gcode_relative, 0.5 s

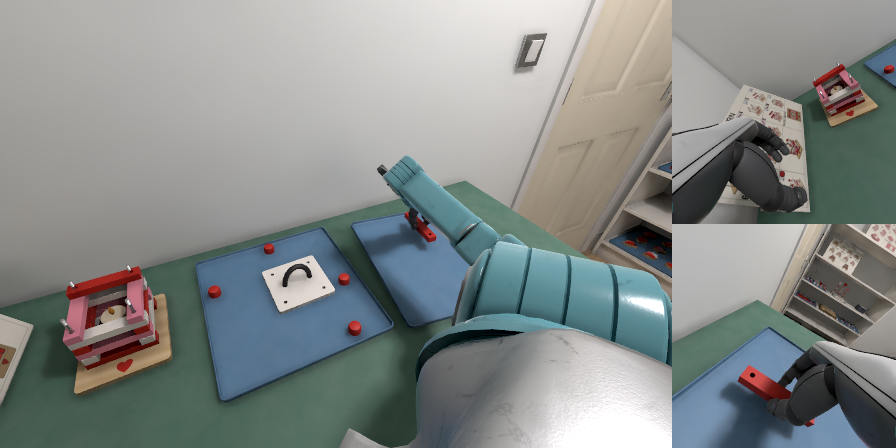R 277 -764 49, 16 -14 -98, -64 -77 0, 7, tips 15 31 124, 16 62 125, 7 44 63. L 483 69 225, 0 0 -100, -99 16 0, 50, tips 15 -14 124, 21 -79 125, 4 -79 125. Base. Head -59 37. Camera 119 -74 560, 41 -68 -60, -86 -52 0

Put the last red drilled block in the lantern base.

T1 G91 G1 X53.7 Y93.7 Z15.8 A-0.1 B0.1 C16.9 S0.0
T1 M100 (middle) 0.0 1.0 -0.3
T2 G91 G1 X0.0 Y0.0 Z0.0 A0.0 B0.0 C0.0 S50.0
